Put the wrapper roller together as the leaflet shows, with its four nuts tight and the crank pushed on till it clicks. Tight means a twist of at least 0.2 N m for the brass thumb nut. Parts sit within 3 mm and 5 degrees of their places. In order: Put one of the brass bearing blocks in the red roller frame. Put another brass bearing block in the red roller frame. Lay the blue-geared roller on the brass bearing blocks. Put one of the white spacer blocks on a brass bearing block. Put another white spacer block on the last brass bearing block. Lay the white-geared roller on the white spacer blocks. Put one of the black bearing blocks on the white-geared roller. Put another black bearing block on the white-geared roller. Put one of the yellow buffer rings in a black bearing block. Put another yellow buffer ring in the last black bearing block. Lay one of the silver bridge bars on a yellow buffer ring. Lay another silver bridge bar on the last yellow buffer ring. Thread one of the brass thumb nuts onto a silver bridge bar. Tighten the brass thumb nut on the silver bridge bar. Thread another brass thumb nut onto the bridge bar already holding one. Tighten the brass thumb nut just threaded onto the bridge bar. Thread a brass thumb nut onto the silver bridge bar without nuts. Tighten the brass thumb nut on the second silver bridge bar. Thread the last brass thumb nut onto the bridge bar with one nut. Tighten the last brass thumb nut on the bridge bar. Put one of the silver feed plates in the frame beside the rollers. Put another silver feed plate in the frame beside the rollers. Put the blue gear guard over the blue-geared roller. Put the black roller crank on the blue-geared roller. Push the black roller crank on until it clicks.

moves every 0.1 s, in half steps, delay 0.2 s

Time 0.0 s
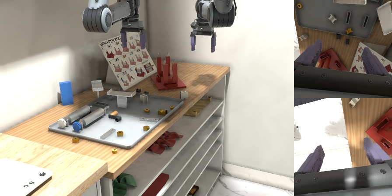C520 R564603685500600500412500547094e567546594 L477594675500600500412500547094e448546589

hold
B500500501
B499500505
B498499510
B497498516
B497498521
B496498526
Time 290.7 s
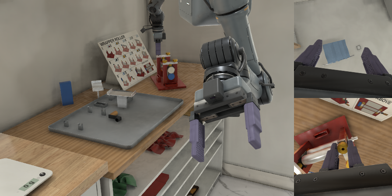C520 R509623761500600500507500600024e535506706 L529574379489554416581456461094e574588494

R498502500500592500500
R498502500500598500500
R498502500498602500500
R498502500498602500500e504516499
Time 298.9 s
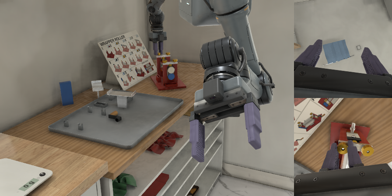C520 R509624761500600500598500520024e538510706 L529574379489554416581456461094e574588494

R498500500500608500500
R498500500500608500500
R496500499500608500500e511520496
R496500499498608500500
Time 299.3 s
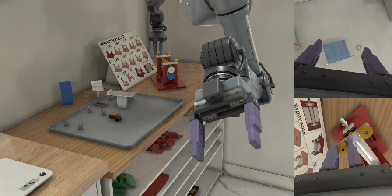C520 R509624761500600500586500450024e539512705 L529574379489554416581456461094e574588494

R496500499498608500500
R496500501500606500500
R496500501500606500500
R496500501500608500500e507526495
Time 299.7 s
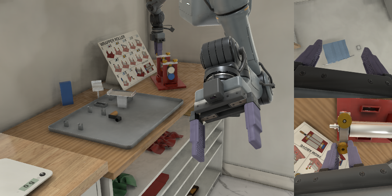C520 R509624761500600500521500402024e541516705 L529574379489554416581456461094e574588494

R496500501500610500500
R496500501500608502500
R496500501500608502500
R496500501500608500500
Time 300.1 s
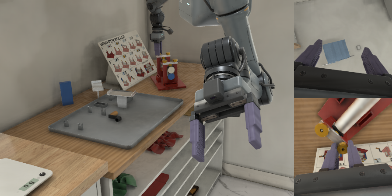C520 R509624761500600500434500425024e543521704 L529574379489554416581456461094e574588494

R496500501500604500500
R496500501500588502500e501528496
R496500501500568502500
R496500501500538500500
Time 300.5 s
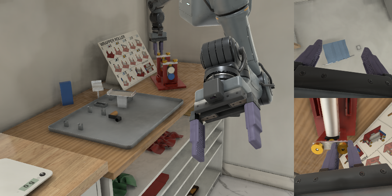C520 R509624761500600500401500488024e544526703 L529574379489554416581456461094e574588494

R496500501500512500500
hold
hold
R498500502500500502514
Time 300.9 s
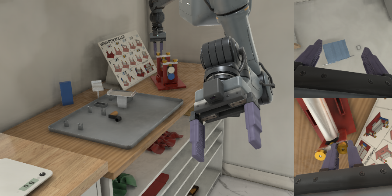C520 R509624761500600500400500500024e544528703 L529574379489554416581456461094e574588494

R498500502500500502509
R496500501500498500500
hold
hold
hold
